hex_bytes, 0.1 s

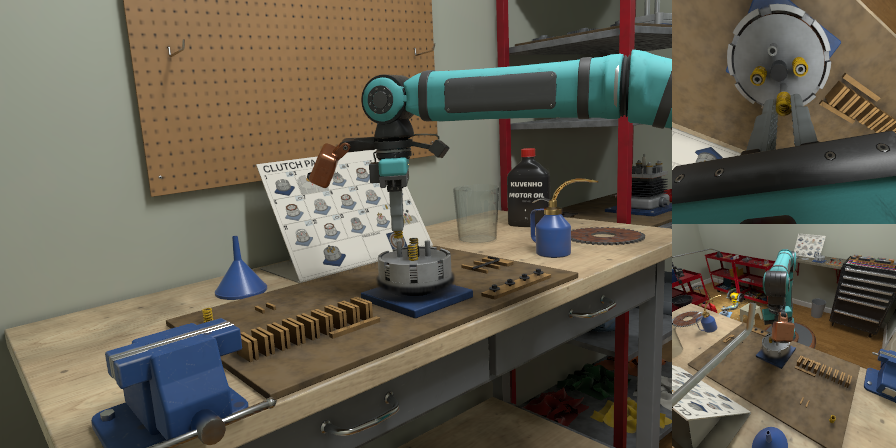R 98 201 1020, 0 100 0, -16 0 -99, 17. Camera 361, -1 19 98, 100 8 0

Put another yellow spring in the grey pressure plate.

8047FC81E800800800FF5
